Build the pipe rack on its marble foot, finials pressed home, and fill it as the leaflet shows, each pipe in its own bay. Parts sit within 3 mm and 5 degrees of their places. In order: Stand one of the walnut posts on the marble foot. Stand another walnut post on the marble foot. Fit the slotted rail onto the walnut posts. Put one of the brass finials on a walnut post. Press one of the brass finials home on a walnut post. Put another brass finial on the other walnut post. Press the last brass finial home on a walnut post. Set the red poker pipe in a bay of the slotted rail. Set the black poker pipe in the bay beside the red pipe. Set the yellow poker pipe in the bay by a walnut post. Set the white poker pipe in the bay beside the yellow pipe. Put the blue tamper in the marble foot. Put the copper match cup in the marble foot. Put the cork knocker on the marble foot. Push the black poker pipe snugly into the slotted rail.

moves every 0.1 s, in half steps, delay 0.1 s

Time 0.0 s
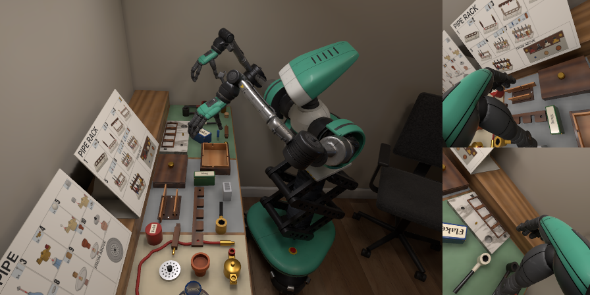C536 R486649597501600501407501463096t515488623i521606624m504606625r487607622l472604602e551660645 L492650483500600500593500536096t515512623i521394624m504394625r487393622l472396602e568632432

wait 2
Ri501500500r500489501l500498501
Ri502500500m501500500r500458494l502476507
Rm502500500r502437467l506446496
Rm502500500r503449447l507439468
Ri501500500r502476456l505461455
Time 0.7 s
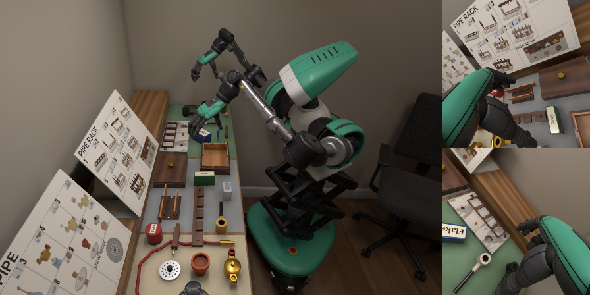C536 R486649597501600501407501463096t515488623i523605624m505606625r488551603l476563606e551660645 L492650483500600500593500536096t515512623i521394624m504394625r487393622l472396602e568632432

Rl501489465
Rr500500496l500501484
Rr500500498l500501494
Rr500501496l501500497 B502504496
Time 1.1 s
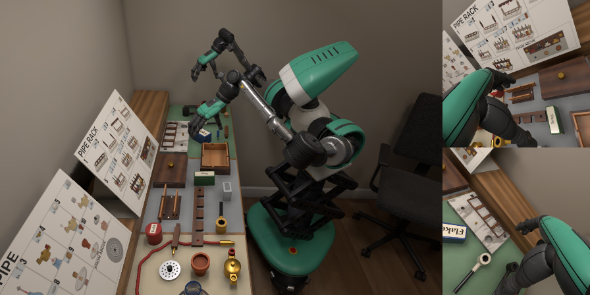C536 R486649597501600501407501463096t515488623i524605624m506606625r490539570l478539562e551660645 L492650483500600500593500536096t515512623i521394624m504394625r487393622l472396602e568632432

B507513485
Rr500500498 L501500497 B515526470
Rr500500499 B522538456
B528548445
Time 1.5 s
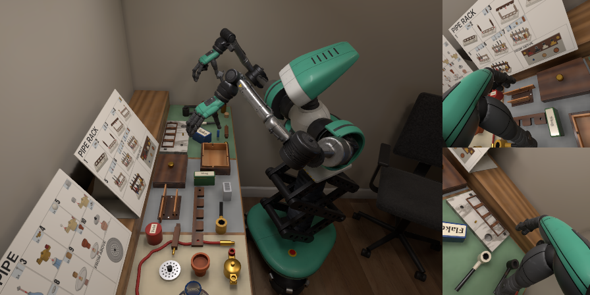C536 R489649597500600500405500468096t515488623i524605624m506606625r490540567l479539560e558660640 L488650484500600499595500531096t515512623i521394624m504394625r487393622l472396602e559632426

B532553438
B534556435
B533554436
B529550441
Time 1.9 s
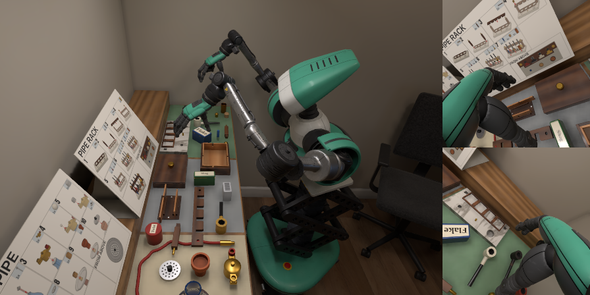C536 R496649594501600500401501484096t515488623i524605624m506606625r490540566l479539560e573660625 L477650481500600499599500515096t515512623i521394624m504394625r487393622l472396602e537632413

B524542450
B518532463
B511519479
hold
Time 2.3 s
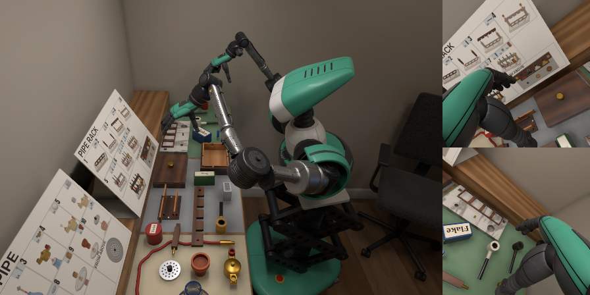C536 R501648591501600501400501497096t515488623i524605624m506606625r490540566l479539560e580660614 L468650482500600500600500502096t515512623i521394624m504394625r487393622l472396602e522632408

hold
hold
R503498501
hold
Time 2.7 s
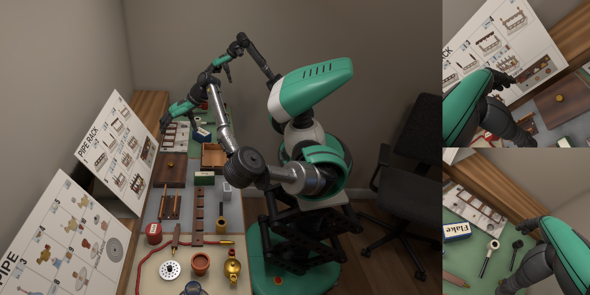C536 R502649592501600500400501498096t515488623i524605624m506606625r490540566l479539560e580660614 L468650483500600499600500502096t515512623i521394624m504394625r487393622l472396602e521632408

hold
hold
hold
R504512499498500501500t500505501i500491501m500494500
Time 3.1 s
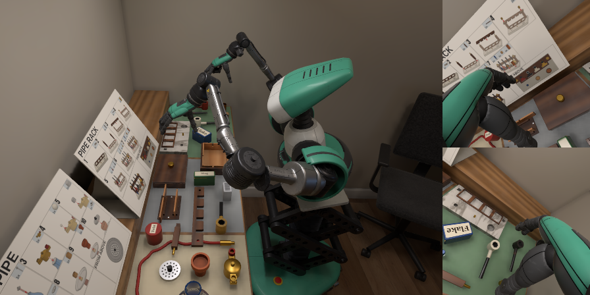C536 R502649591501600500400501498096t515488623i524605624m506606625r490540566l479539560e580660614 L468650482500600499600500502096t515512623i521394624m504394625r487393622l472396602e521632408

R509526496496500501500t500511501i500486501m500489500
R518552495493500500500t500511501i500486500m500488500
R524572494490500499500t500512500i500489500m500488500
R529588493487502499500t500512500i500488500m500488500
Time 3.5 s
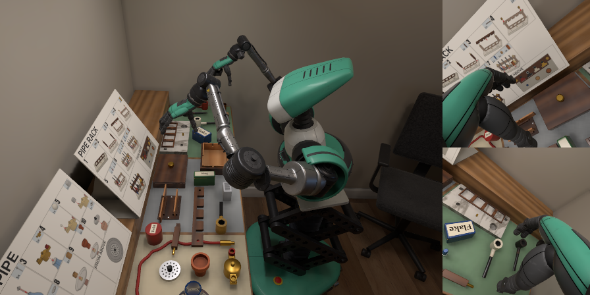C536 R504656590500600497400500498079t515499624i524590625m506595625r490540566l479539560e585668613 L468650482500600500600500502096t515512623i521394624m504394625r487393622l472396602e521632408

R532592494486502500500t500513500i500487500m500488500
R529594493486502500500t500513500i500488500m500488500e558582472
R526596495486500500500t500511500i500489500m500488500e561576465
R521596496486500500500t500510500i500495500m500488500e560570461
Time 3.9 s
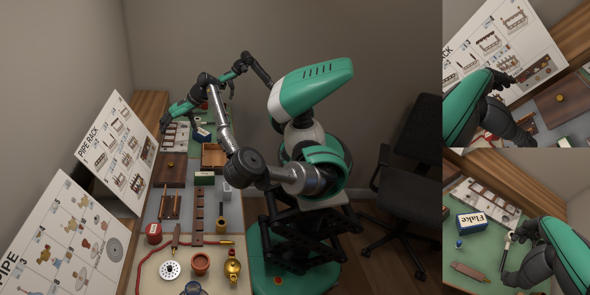C536 R510674589500599487400500499049t515514624i524575625m506580625r490540566l479539560e596685608 L468650483500600499600500502096t515512623i521394624m504394625r487393622l472396602e522632408

R519598497486500500500t500508500i500496500m500495500
R519594497488502500500t500503500m500496500
R518588498488502500500t500499500i500499500m500499500
R515568497490502499500t500505499i500496499m500495499r500500499l500500499
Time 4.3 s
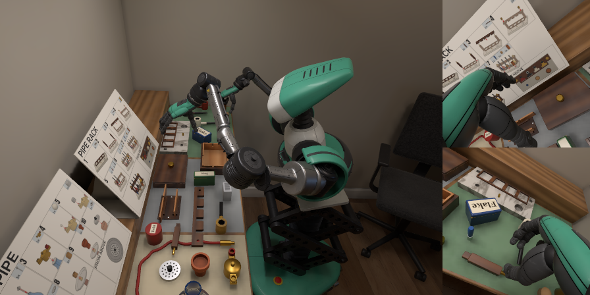C536 R514693587500598478400500499034t515522624i524570625m506571625r490540566l479539560e607697599 L468650483500600499600500502096t515512623i521394624m504394625r487393622l472396602e521632408

R509544499493500500500t500502500i501500500m500499500r500501500
R504520499t500505499i500498499m500498499r500500499
Rt500499500i500502500m500502500r500500501
hold
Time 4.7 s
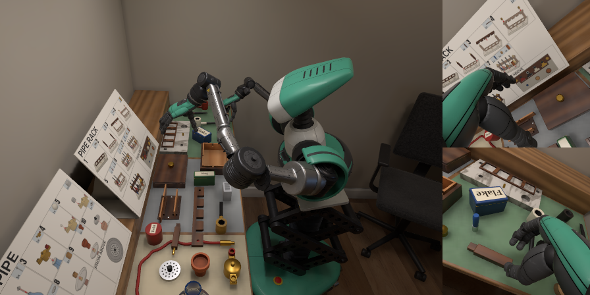C536 R516701587500597474400500499028t515525624i524568625m506568625r490540566l479539559e610700595 L468650482500600499600500502096t515512623i521394624m504394625r487393622l472396602e521632408

Ri500502501
hold
R500502500
R501508497
R501520494r500500499
